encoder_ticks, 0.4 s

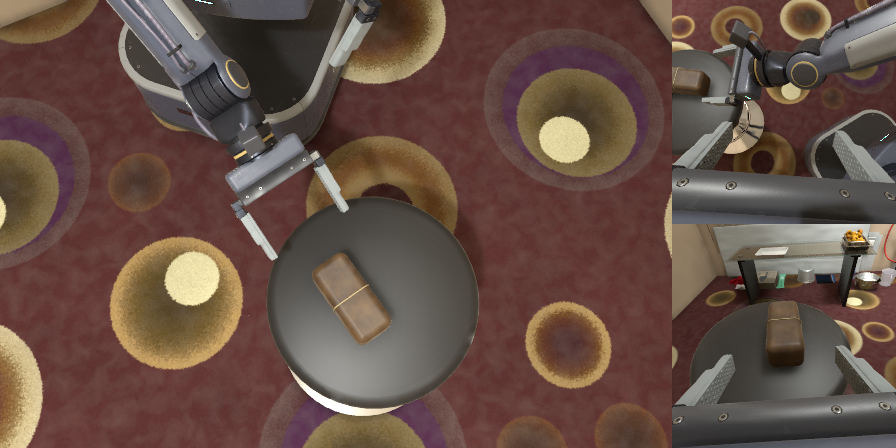R joints -45 76 5 68 16 -14 -34, 517 378 628, 52 73 -44, 81 -58 0, 110. L joints 66 -26 22 119 29 68 -91, 311 320 800, 44 -30 -85, -56 -83 0, 110. Torso joints 210. Camera 717 501 1446, -26 -10 -96, -33 94 -1
1534,2917,2108,2826,2233,1886,1655,110,2803,1755,2295,3401,2381,2820,1012,110,210

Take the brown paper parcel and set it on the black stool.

1532,2841,2107,2922,2237,1868,1661,110,2804,1756,2295,3400,2381,2819,1013,110,210
